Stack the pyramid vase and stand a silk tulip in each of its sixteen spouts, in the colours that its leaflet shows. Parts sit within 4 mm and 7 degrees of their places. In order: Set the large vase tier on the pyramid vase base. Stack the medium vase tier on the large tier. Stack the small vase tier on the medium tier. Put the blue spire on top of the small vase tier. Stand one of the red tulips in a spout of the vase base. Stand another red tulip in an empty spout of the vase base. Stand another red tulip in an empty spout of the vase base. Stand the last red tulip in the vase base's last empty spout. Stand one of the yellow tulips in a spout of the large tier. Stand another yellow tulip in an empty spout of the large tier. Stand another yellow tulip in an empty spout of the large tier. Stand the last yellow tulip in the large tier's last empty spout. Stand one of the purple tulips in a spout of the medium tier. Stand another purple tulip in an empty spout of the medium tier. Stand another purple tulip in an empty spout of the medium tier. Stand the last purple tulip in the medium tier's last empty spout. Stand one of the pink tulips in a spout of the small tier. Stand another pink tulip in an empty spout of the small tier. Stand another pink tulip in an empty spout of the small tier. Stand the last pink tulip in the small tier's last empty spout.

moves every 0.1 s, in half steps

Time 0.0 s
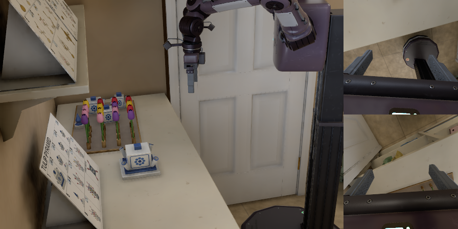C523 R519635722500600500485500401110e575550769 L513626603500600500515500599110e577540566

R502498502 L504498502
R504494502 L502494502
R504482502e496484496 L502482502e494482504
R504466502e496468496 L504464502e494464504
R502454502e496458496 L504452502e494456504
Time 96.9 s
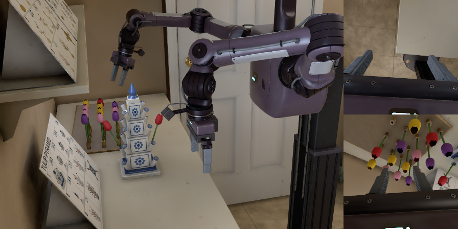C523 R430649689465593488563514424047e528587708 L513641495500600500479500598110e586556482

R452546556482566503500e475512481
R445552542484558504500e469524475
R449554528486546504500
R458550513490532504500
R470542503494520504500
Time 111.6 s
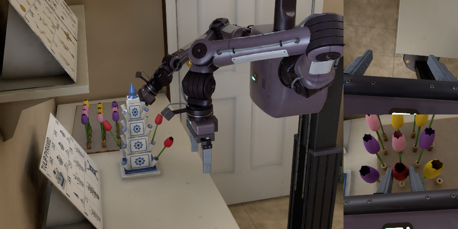C523 R444678675428568489485500599029e553601723 L513641495500600500479500598110e586556482

hold
hold
hold
hold
R502484500
R502466500
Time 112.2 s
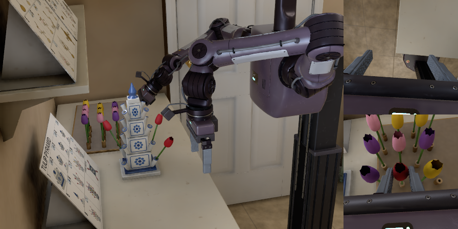C523 R444677675428568489485500599029e553601724 L513641495500600500479500598110e586556482

R504442500
R510424502
R520412497502496498500
R532410491506492496500
R545404473508492492500
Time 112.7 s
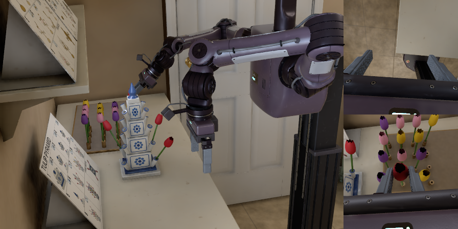C523 R448656674429569488482498598029e560603725 L513641495500600500479500598110e586556482

R554402450508490492500
R556406432508490492500
R558412422508490492500
R555418414508490492500
R555424406506490492500
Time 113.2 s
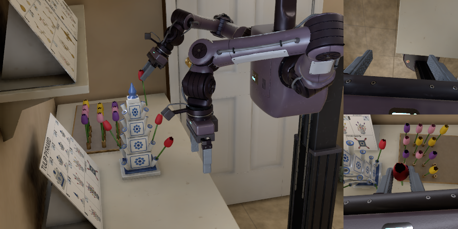C523 R463631656435575487473493596029e551595723 L513641495500600500479500598110e586556482

R553430400506490492500
R551436394506490492500e430404446
R551442390506488492500e450380434
R549444388506488492500e472368423
R547448387506490492500e489368410
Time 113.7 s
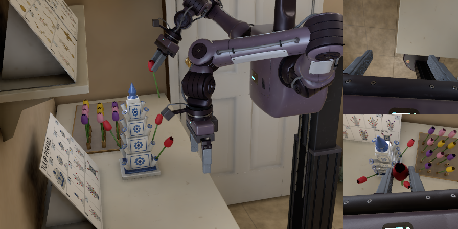C523 R476614627442580485463490592029e536567707 L513641495500600500479500598110e586556482

R543452387506490494500e499380402
R536460385506488494500e491408396
R530466383506488492500e481434393
R526472379506486490500e480450387
R522476375504486490500e498450384
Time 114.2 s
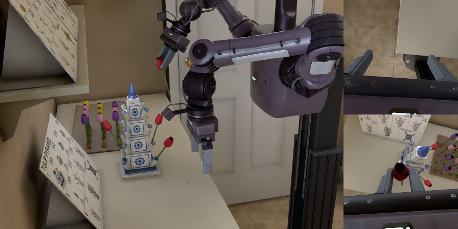C523 R485604594450585485452488587029e534543678 L513641495500600500479500598110e586556482

R512484376504486492500e502462380
R504494378506484492500e492482378
R490508382506482490500e482502380
R473522391506482488500e478518385
R453538411506482488500e475532397
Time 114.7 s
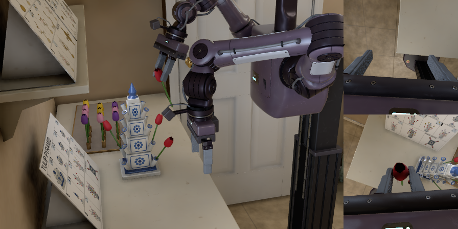C523 R484604560462591484439488578029e532539644 L514641495500600500479500598110e586556482

R440552432504482490500e465546413
R425566460504484490500e456558433
R415578485504484490500e456562447
R410584507502486492500
R411586523502488494500
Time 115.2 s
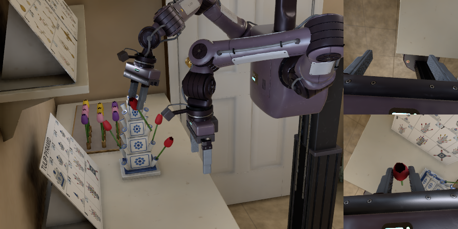C523 R463624549474595483426492567029e522553627 L513641495500600500479500598110e586556482

R413586539502488494500
R415586549502488494500
R420586559502490494500e458576493
R428586564502492496500e460582493
R440584566502492496500e468576497
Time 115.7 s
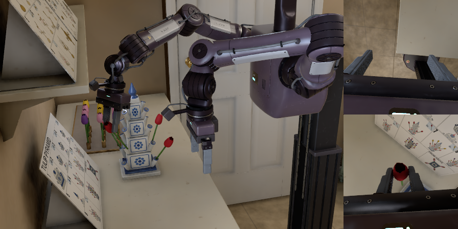C523 R440648561483597483419496559029e511572625 L513641495500600500479500598110e586556482

R454576561502492496500e474572501
R474562551500494496500e480560503
R489550540500496498500
R499530526
R504516516500498500500
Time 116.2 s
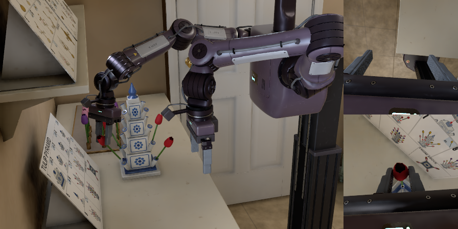C523 R432664572486598483416498554029e506583629 L513641495500600500479500598110e587556482

hold
hold
R504498504
hold
R504500506
R508504510
